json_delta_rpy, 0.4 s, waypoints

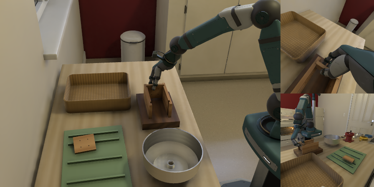R 440 -371 101, 36 31 -88, -1 -94 -34, 8, tips 15 31 125, 23 54 125, 4 54 122. Base. Camera 774 697 853, -20 -79 -58, -97 24 1

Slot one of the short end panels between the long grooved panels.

{"arm": {"position": {"x": 0.3, "y": 0.9, "z": -10.2}, "rotation": {"roll": 0.0, "pitch": 0.0, "yaw": -0.1}, "grip": 0.06, "thumb": {"thumb_x": -0.1, "thumb_y": 1.0, "thumb_z": 0.0}, "index": {"index_x": 0.3, "index_y": -0.8, "index_z": -0.6}, "middle": {"middle_x": 0.0, "middle_y": -2.0, "middle_z": -1.0}}}
